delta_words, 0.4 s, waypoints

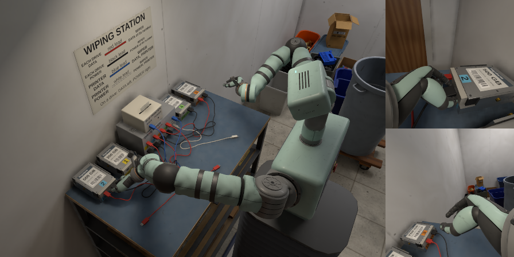R 158 900 1178, -71 51 49, 57 0 82, 7, tips 13 25 104, 13 54 105, 5 36 62. L -329 1088 735, -64 66 39, 43 -10 90, 12, tips 7 -23 103, 13 -59 106, 6 -37 53. Base. Camera 1132, 0 71 70, 100 0 0

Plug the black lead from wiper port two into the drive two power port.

R right 0 open 1t500500500i500500500m500500500 L right 20 near 16 tipnear 4 cw 5 tipleft 2 open 9t505507502i499497500m499500509 B500500500
